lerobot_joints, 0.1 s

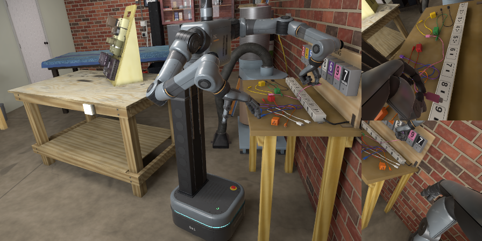R joints -11 46 33 115 90 -91 -38, 422 -431 1058, 2 17 -99, 70 70 14, 96, tips 17 -13 122, 29 106 123, 6 107 125, -18 107 121. L joints 82 45 -87 68 -85 101 25, 562 174 1023, 29 13 -95, 91 -33 24, 0, tips 15 -39 107, 24 -49 109, 6 -45 63, -14 -43 57. Torso joints 755. Base. Camera 783 -1272 1438, -56 73 -39, 81 57 -8
{"right_j1.pos": -11.0, "right_j2.pos": 45.8, "right_j3.pos": 33.4, "right_j4.pos": 115.2, "right_j5.pos": 89.9, "right_j6.pos": -91.5, "right_j7.pos": -38.3, "right_grip.pos": 100, "right_thumb_x.pos": 16.8, "right_thumb_y.pos": -12.7, "right_thumb_z.pos": 121.9, "right_index_x.pos": 29.1, "right_index_y.pos": 106.0, "right_index_z.pos": 123.5, "right_middle_x.pos": 5.6, "right_middle_y.pos": 107.0, "right_middle_z.pos": 124.6, "right_ring_x.pos": -18.0, "right_ring_y.pos": 106.8, "right_ring_z.pos": 121.1, "left_j1.pos": 82.2, "left_j2.pos": 44.7, "left_j3.pos": -87.4, "left_j4.pos": 68.3, "left_j5.pos": -85.0, "left_j6.pos": 101.2, "left_j7.pos": 24.8, "left_grip.pos": 0, "left_thumb_x.pos": 15.0, "left_thumb_y.pos": -38.7, "left_thumb_z.pos": 107.3, "left_index_x.pos": 24.1, "left_index_y.pos": -49.4, "left_index_z.pos": 109.2, "left_middle_x.pos": 5.6, "left_middle_y.pos": -45.3, "left_middle_z.pos": 63.1, "left_ring_x.pos": -13.6, "left_ring_y.pos": -43.0, "left_ring_z.pos": 56.5, "t1.pos": 754.9, "forward.pos": 0.0, "left.pos": 0.0, "turn_left.pos": 0.0}

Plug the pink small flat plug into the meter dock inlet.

{"right_j1.pos": -10.9, "right_j2.pos": 45.8, "right_j3.pos": 33.4, "right_j4.pos": 115.1, "right_j5.pos": 89.9, "right_j6.pos": -91.5, "right_j7.pos": -38.3, "right_grip.pos": 100, "right_thumb_x.pos": 16.8, "right_thumb_y.pos": -12.7, "right_thumb_z.pos": 121.9, "right_index_x.pos": 29.1, "right_index_y.pos": 105.9, "right_index_z.pos": 123.5, "right_middle_x.pos": 5.6, "right_middle_y.pos": 107.0, "right_middle_z.pos": 124.6, "right_ring_x.pos": -18.0, "right_ring_y.pos": 106.8, "right_ring_z.pos": 121.1, "left_j1.pos": 82.4, "left_j2.pos": 43.7, "left_j3.pos": -87.6, "left_j4.pos": 65.0, "left_j5.pos": -85.3, "left_j6.pos": 101.4, "left_j7.pos": 22.4, "left_grip.pos": 0, "left_thumb_x.pos": 18.1, "left_thumb_y.pos": -43.8, "left_thumb_z.pos": 105.2, "left_index_x.pos": 24.1, "left_index_y.pos": -43.5, "left_index_z.pos": 105.2, "left_middle_x.pos": 5.6, "left_middle_y.pos": -45.3, "left_middle_z.pos": 63.0, "left_ring_x.pos": -13.5, "left_ring_y.pos": -43.1, "left_ring_z.pos": 56.5, "t1.pos": 754.9, "forward.pos": 0.0, "left.pos": 0.0, "turn_left.pos": 0.0}
